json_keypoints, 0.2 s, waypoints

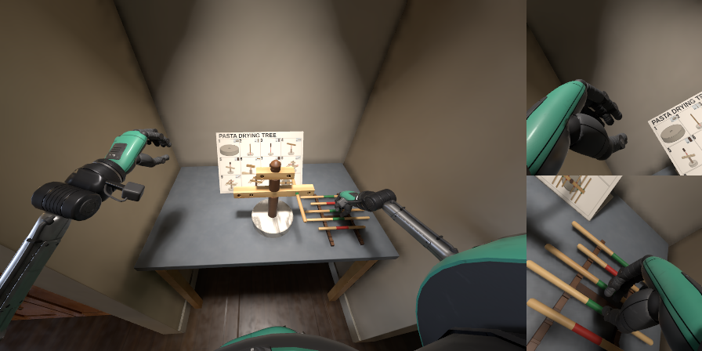R 440 -450 75, -1 0 -100, 99 -16 -1, 12, tips 15 33 124, 23 60 125, 6 61 125, -10 40 66, -21 39 60. L 547 134 402, 68 -39 -63, -61 19 -77, 20, tips 15 -30 125, 21 -64 125, 4 -64 125, -12 -65 122, -28 -67 109. Base. Head -15 40. Camera 93 -21 671, 72 -19 -67, -25 -97 1
{"right": {"points": [440.6, -450.0, 194.6, 424.0, -447.1, 74.7, 455.8, -452.4, 74.5], "thumb": [15.2, 33.3, 124.4], "index": [23.5, 60.5, 125.4], "middle": [6.3, 60.6, 125.0], "ring": [-9.6, 40.4, 66.0], "little": [-21.3, 39.0, 59.7]}, "left": {"points": [466.0, 180.6, 477.0, 535.3, 138.0, 386.5, 559.2, 130.4, 417.1], "thumb": [14.6, -29.6, 124.6], "index": [21.0, -64.1, 125.4], "middle": [4.1, -64.1, 125.3], "ring": [-12.4, -64.8, 121.7], "little": [-27.6, -67.1, 109.4]}, "base": [0.0, 0.0, 0.000], "head": [-0.256, 0.706]}

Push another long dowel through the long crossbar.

{"right": {"points": [441.3, -449.9, 184.6, 424.4, -447.1, 64.7, 456.0, -453.6, 64.4], "thumb": [15.3, 33.0, 124.5], "index": [23.8, 60.6, 125.6], "middle": [6.3, 60.4, 125.4], "ring": [-9.7, 40.5, 65.8], "little": [-21.0, 39.5, 58.8]}, "left": {"points": [466.6, 181.1, 477.0, 535.2, 138.2, 386.1, 559.7, 130.3, 417.3], "thumb": [14.7, -28.8, 124.9], "index": [20.9, -64.7, 125.8], "middle": [4.1, -64.2, 125.4], "little": [-27.5, -67.6, 109.4]}, "base": [0.2, -0.5, 0.000]}
